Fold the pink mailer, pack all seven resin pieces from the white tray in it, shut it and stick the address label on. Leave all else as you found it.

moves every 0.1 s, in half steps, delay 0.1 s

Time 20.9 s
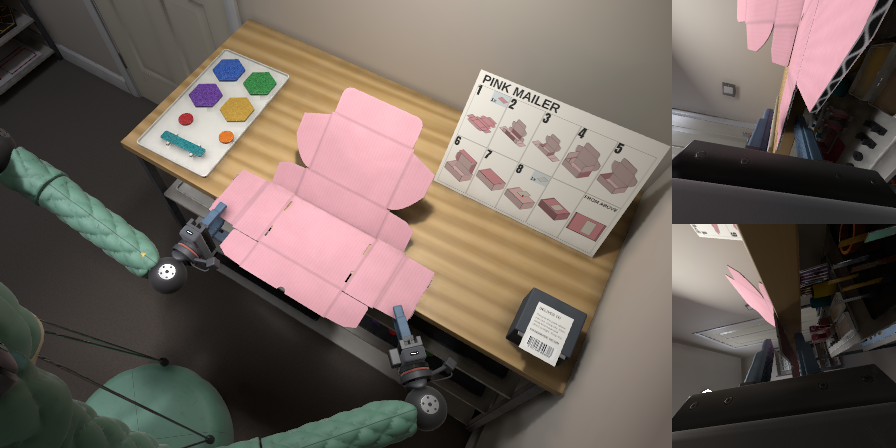C562 R533776339477500597500600500030e427756248 L428776407553500585500600500030e297729418

R464496471 L484496454
R451494464500502500500 L482496440e504516480
R440496469500504500500 L491498431e513518476
R437496484500506500500 L505498437e524520472
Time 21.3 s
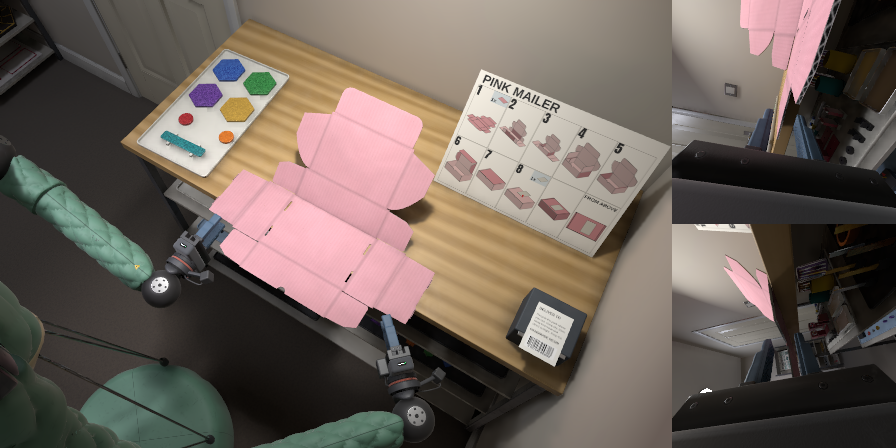C562 R525775333479500598500600500030e419757243 L426776396553500585500600500030e297732414

R436498500500508500500 L523498442e536522469
R440498514500510500500 L536498451e545520469
R443498519502510499500e430506521 L541498456e546518471
R446498517502510499500 L538496459e544514472
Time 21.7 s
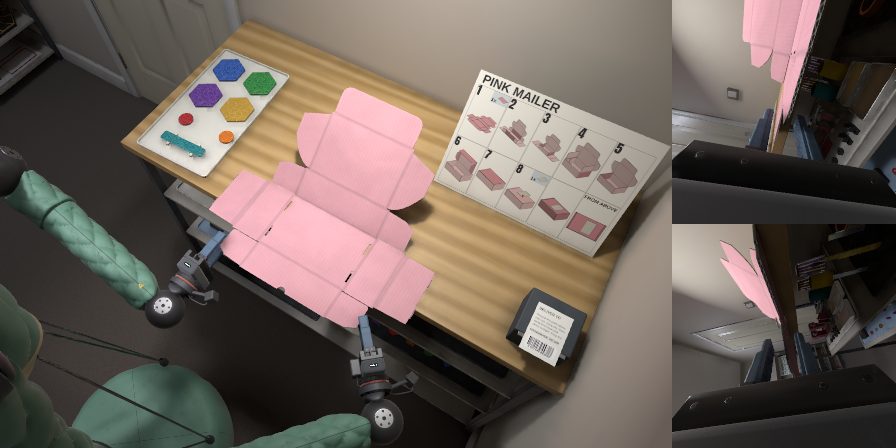C562 R513775334485501599500600499030e404758241 L431776385553500585500600500030e304737408

R458496514500508500500 L528498471
R473496509 L517496480
R486496503 L506498490
L501498497
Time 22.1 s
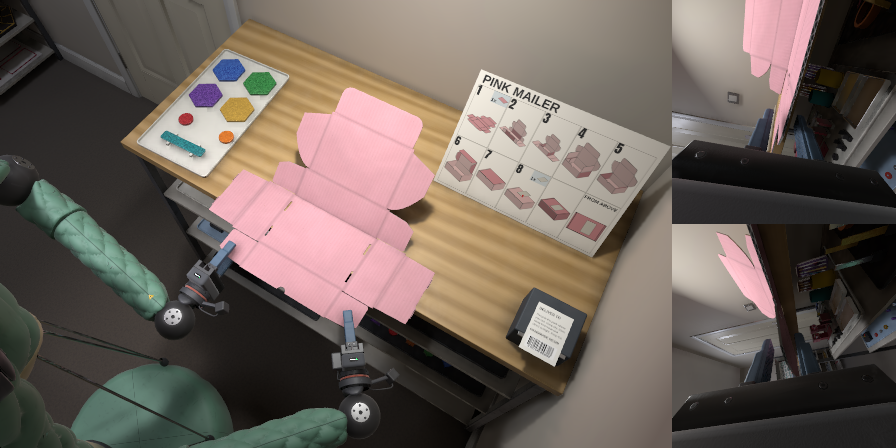C562 R505775337490501599500600499030e392758244 L437775379553500585500600500030e311739403

hold
R498498501500500500470 L497498499500502500470
hold
hold
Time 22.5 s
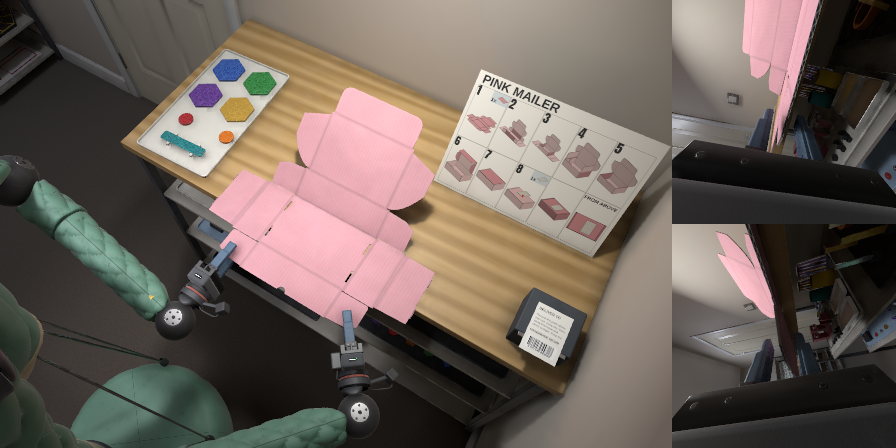C562 R505776337490501599500600499030e392758244 L437776379553500585500600500030e311739403

hold
hold
hold
hold
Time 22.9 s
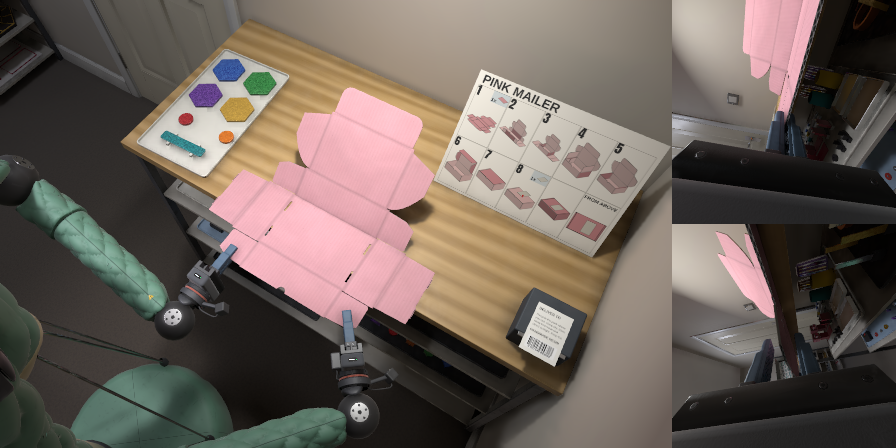C562 R505776337490501599500600499009e392758244 L437776379554500584500600500002e311739403

hold
hold
hold
R497496499493502504500 L497496499491500504500
R498494501485502510500 L498494501483500511500
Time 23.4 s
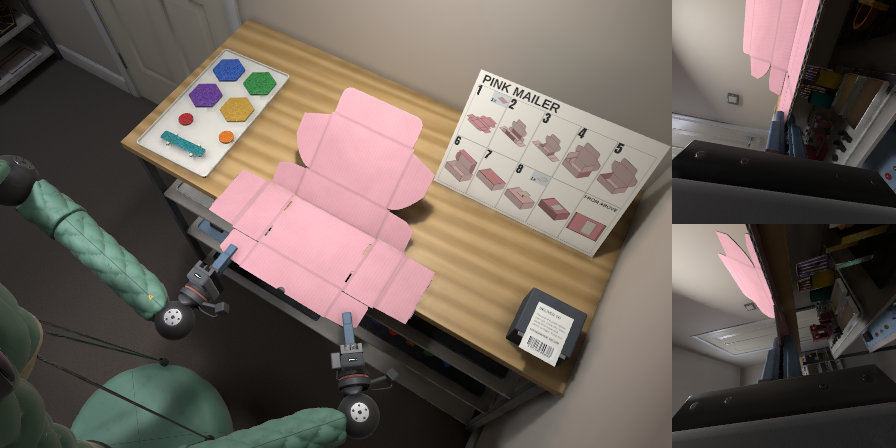C562 R505776337490501599500600499002e392758244 L437776379554500584500600500002e311739403

R498490501471500519500 L498490501471500519500e488496508
R499488503460500524500 L501490502460498524500e487496511
R502488504451500528500 L502490504452498530500e487496511
R501490506448498530500 L503492505449500532500e492496511
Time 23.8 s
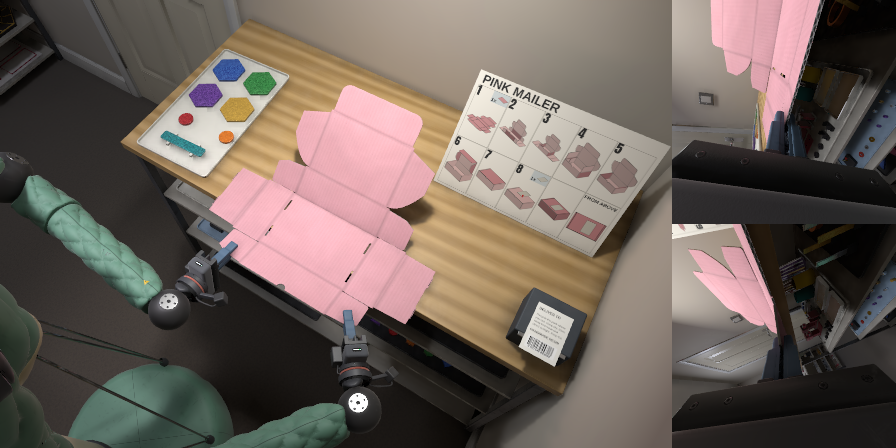C562 R505774337488525596483595474002e396756235 L438774380551531580484595473002e307738405

R502490508447498533500e575490463 L504492507448500534500e498494510
R502494508449498532500e582490477 L504494509450500534500e504492509
R503494512449498532500e594488487 L506496513449500532500e513492509
R506494513449498532500e604488498 L507496514447498533500e520492508
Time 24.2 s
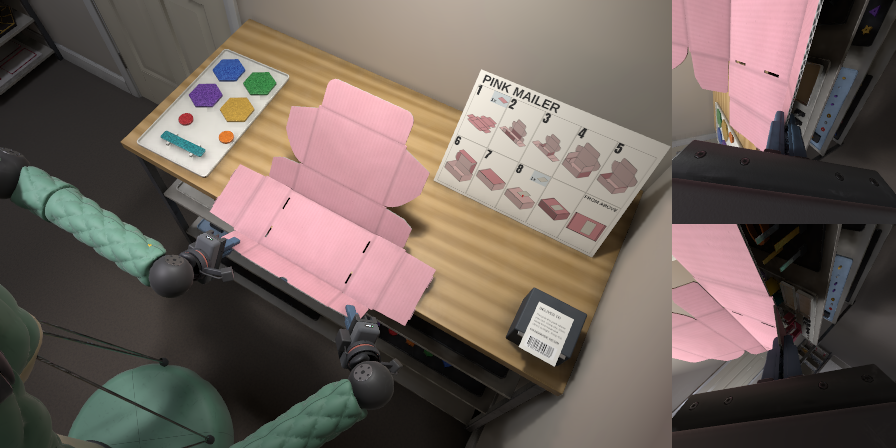C562 R506773339481552583465576445002e407755229 L439772381541565564465576445002e306737407

R506496513448498534500e608488512 L508498516447500533500
R505498515450498534500 L508500516449500532500
R506500517450498534500 L509504518449500532500
R508502516451500533500e616474528 L509506518451498531500
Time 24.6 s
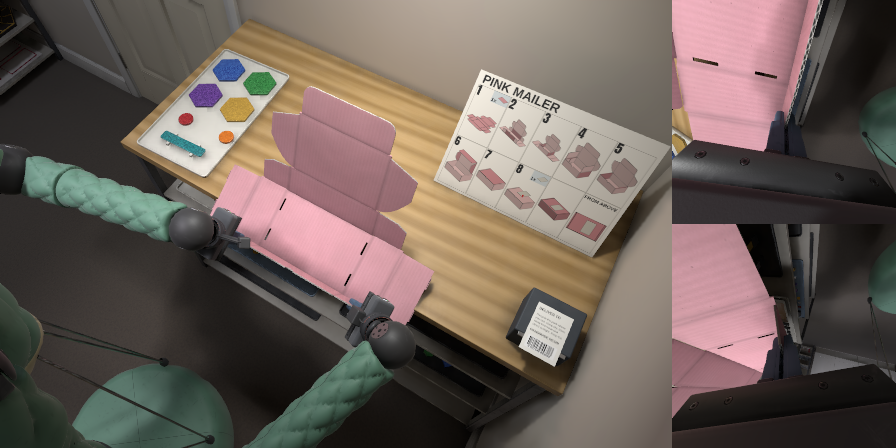C562 R508773342465573559451539422002e428752230 L441773384522592533451539422002e310736408

R505504515457500530500e623460506 L509506518456498528500
R504502513465500524500e620450495 L507504514465500524500
R503496505478500515500e588460493 L504498507478500515500
R498486501492500506500e551472491 L501490502492498506500
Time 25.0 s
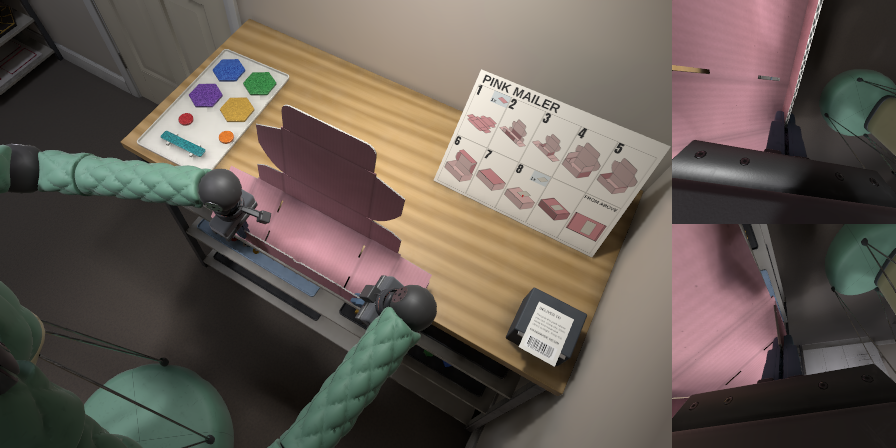C562 R511774345450579535447503415002e456742230 L443774387503600503446504416002e318735408

R495478498504500500500e530480479 L496480500504498498500
R493468499513500494500e513486476 L494472496513500494500
R494468496516500492500 L494472496515500490500
R495466498517496489500 L496470497517502489500
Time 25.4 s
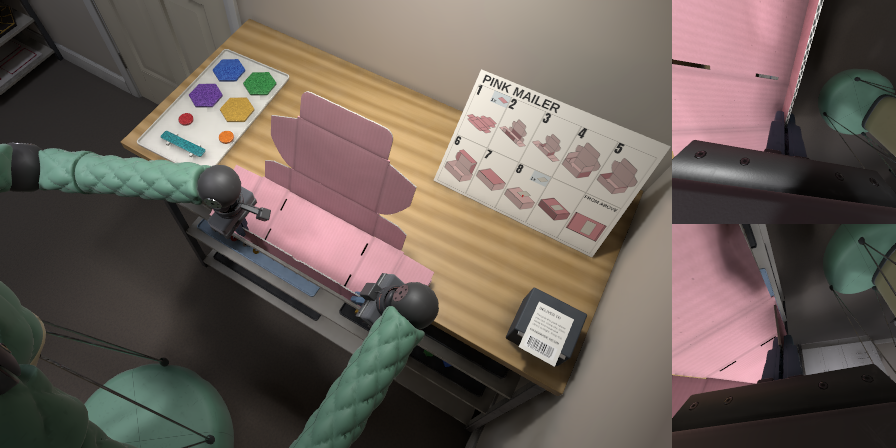C562 R510770344452579538447508416002e459739225 L442770387505600507447508416002e318734409

R496472502516484488500 L498476501519516493500
R499478507512468488500 L503480505518532496500
R500484513505450487500 L510486511517548503500
R501490520501436484500 L516492514517562507500
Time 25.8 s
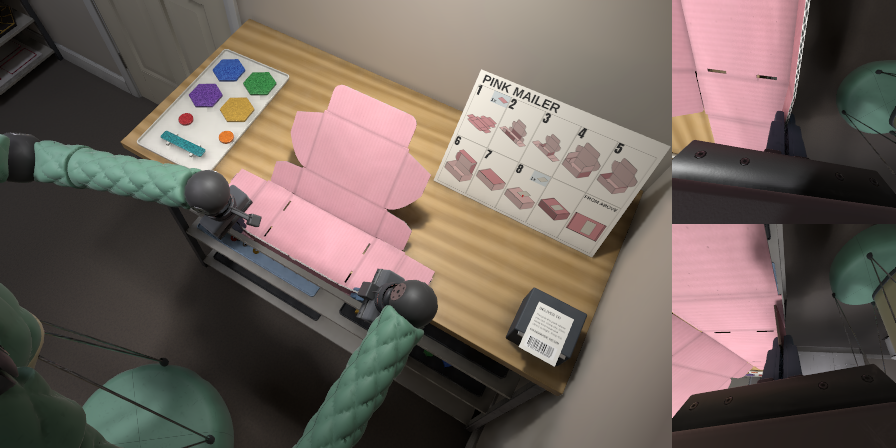C562 R510765345453580537463521409002e460738223 L442765387511598518434521427002e317731413

R498490523497430481500 L520494513516570510500
R494490523495426480500 L520492508517574512500
R489488523495426480500 L521490503518574514500
R486488522494426478500e584448553 L522490500518574514500
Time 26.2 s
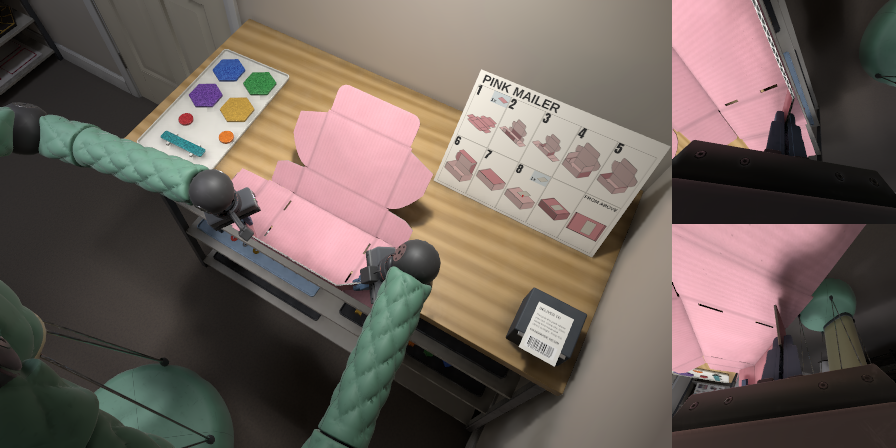C562 R510764350451587510516520403002e478729230 L447764389514596522406520472002e321720425

R484488521494430478500e603418543 L523492498518570514500
R482490518494432478500e611398539 L522492494518568514500
R480490514494430478500e585420547 L524492490519572515500
R478494513492432479500e547460555 L522494489520572517500
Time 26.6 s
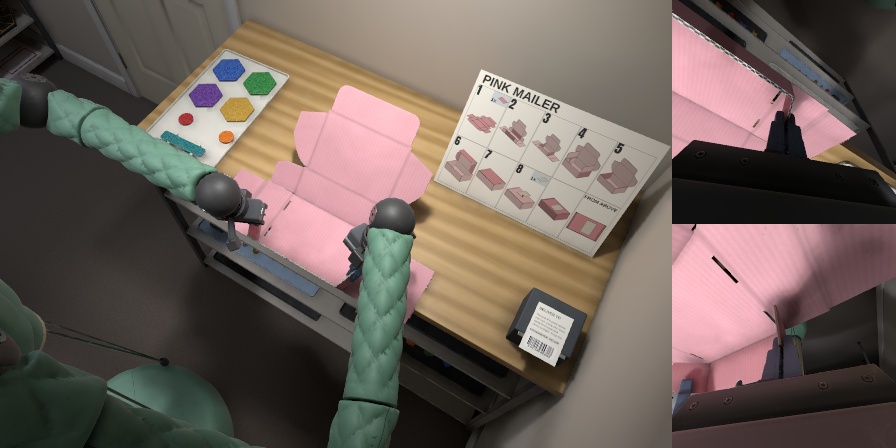C562 R508763354469593483566509425002e499712238 L452763389517595526404510525002e330707434

R475494512491432478500e545458556 L520496486520570517500
R474494511493434477500e553438554 L516496483520566514500
R480494505496454482500e538452537 L511496486516548510500
R488494499499478489500 L505496491512526503500
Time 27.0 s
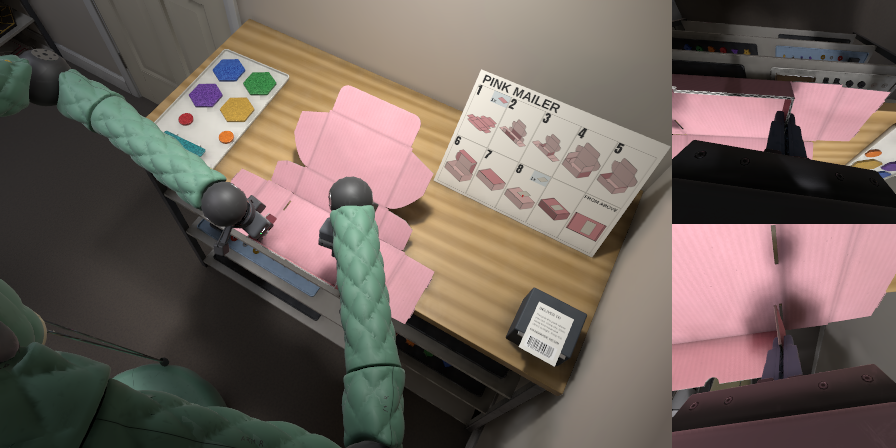C562 R503762356497595470594492466002e510700246 L456762386519594530428493569002e341695439

R499496494507512501500 L493498499505490491500
R507494488514540511500 L483496506498460479500
R514496484520558519500 L477498507493442472500
R515496481521566521500 L475498508491434469500
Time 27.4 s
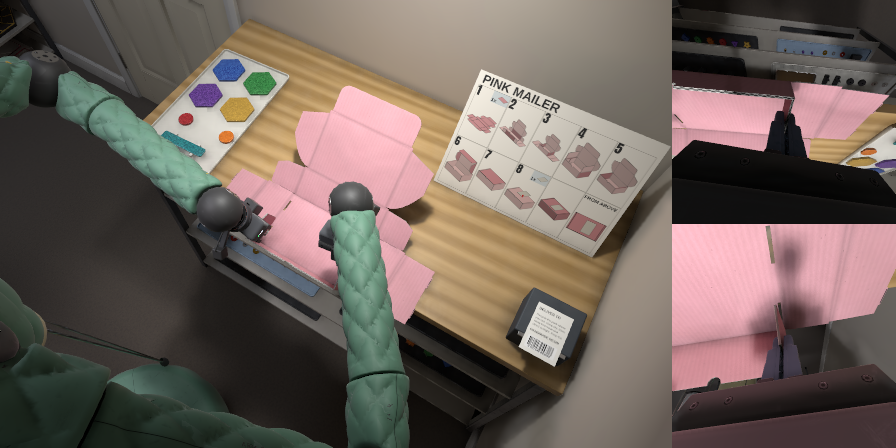C562 R504762355490597478587498452002e512696243 L455762386522591534419498558002e340696439

R514498480521564521500 L474500506491434469500
R513498480521560521500 L473500504490438470500
R510498484517548516500 L479502502492452475500
R504498489512530510540 L485502501495468485540
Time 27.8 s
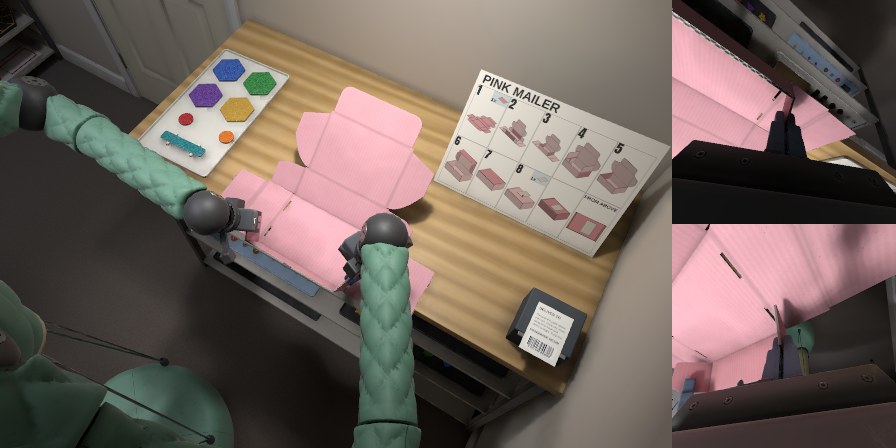C562 R507762351470595503556520420002e509693226 L449762387525589539403520516002e329709433

R502498495505516506540 L492500502496484491540
R499498498501506502540 L496500502498494496540
R498498501500500500540 L498500501499498498540
R497498499500500500522 L499498498500500500528
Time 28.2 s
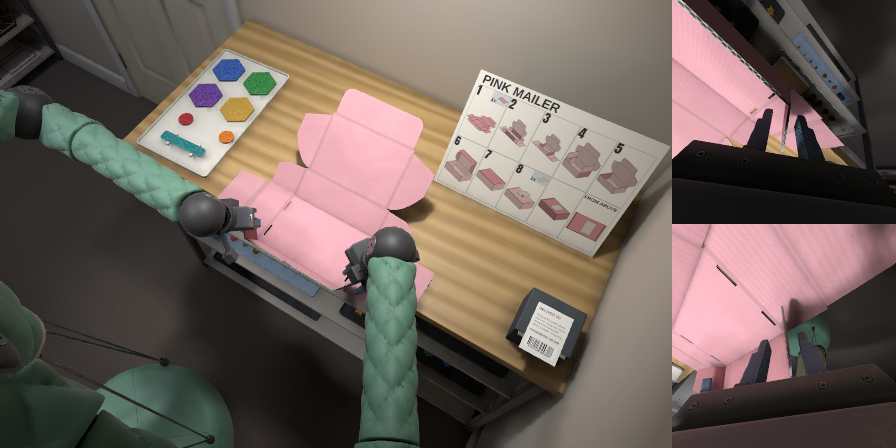C562 R508762350467594510547525415042e508692221 L448762388525588540403525505041e326713430

hold
hold
hold
R497496499
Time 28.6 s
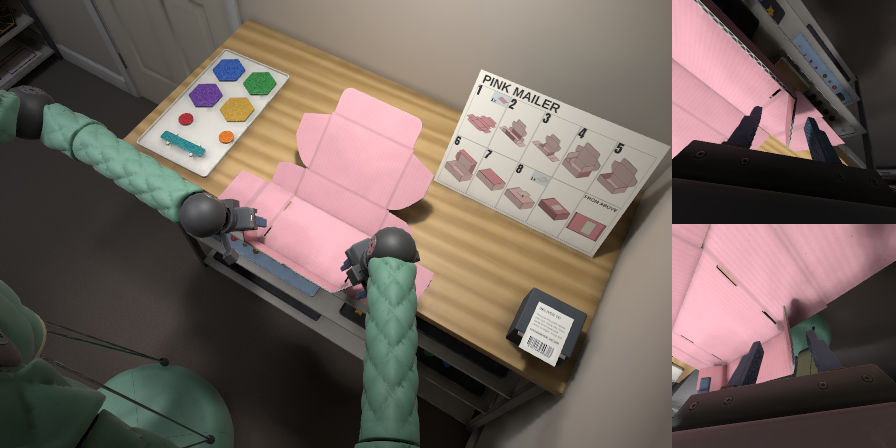C562 R508762350467594510546525415060e508692221 L448762387525588540403525506060e326713430

hold
hold
hold
R501486497 L493486495
R505474496 L490472489
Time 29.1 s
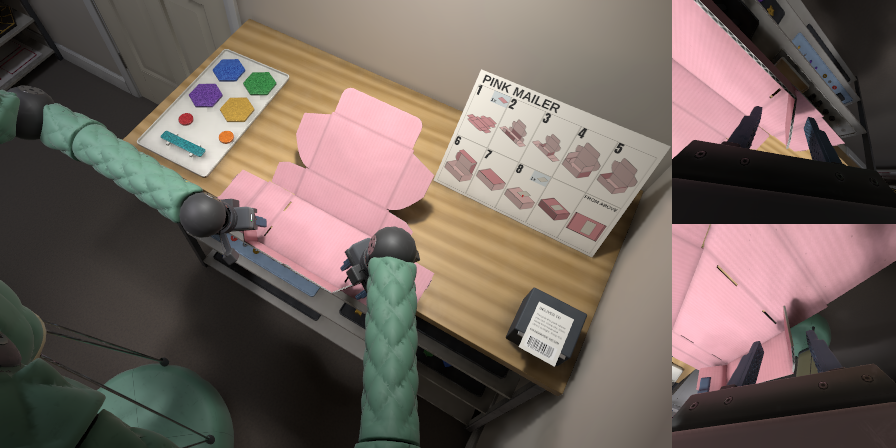C562 R508762350467594510547525415060e508692221 L448762387525588540403525506060e326713430

R512456497502498499500 L487456486496496500500
R516442497503494501497 L484444490492492502497
R525436501510486506507 L487442509479484503507
R531440509519476511504 L492450529467476505497
